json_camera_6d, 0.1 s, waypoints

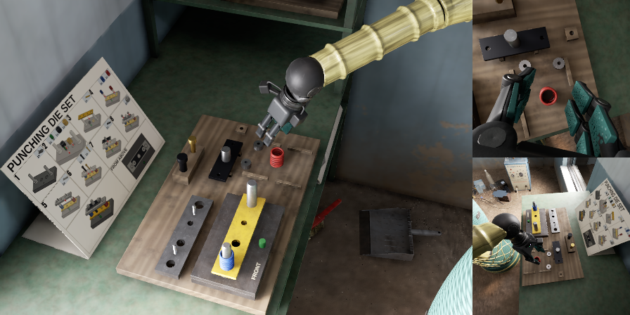R 97 -71 1362, -23 45 86, 74 -49 46, 55. Camera 1080, -1 -69 -72
{"arm": {"position": [0.097, -0.071, 1.362], "rotation": [-0.629, -0.745, 0.223, 0.742, -0.488, 0.460], "gripper": 0.055}}

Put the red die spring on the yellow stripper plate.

{"arm": {"position": [0.100, -0.044, 1.402], "rotation": [-0.633, -0.744, 0.216, 0.738, -0.495, 0.459], "gripper": 0.055}}
